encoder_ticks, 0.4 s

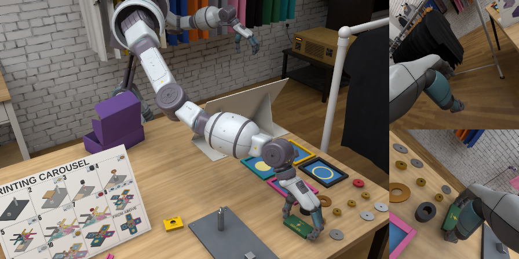R joints 52 60 -14 40 38 -52 19, 624 -994 21, -7 -6 -100, 63 -78 0, 85, tips 21 4 153, 30 109 155, 6 109 154. L joints 36 60 -19 126 59 -66 7, 599 278 167, 13 0 -99, -82 57 -10, 85, tips 22 -6 154, 30 -111 154, 6 -111 154. Torso joints 521. Base. Camera 315 -1835 907, -2 85 -52, 100 0 -4
2643,2729,1893,2502,2484,1451,2269,85,21,4,153,30,109,155,6,109,154,2461,2735,1833,3484,2718,1294,2129,85,22,-6,154,30,-111,154,6,-111,154,521,0,0,2048

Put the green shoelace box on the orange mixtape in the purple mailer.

2643,2757,1903,2556,2490,1397,2278,71,21,12,153,30,104,155,6,106,154,2460,2736,1834,3484,2718,1295,2129,85,22,-6,154,30,-111,154,6,-110,154,521,0,0,2048
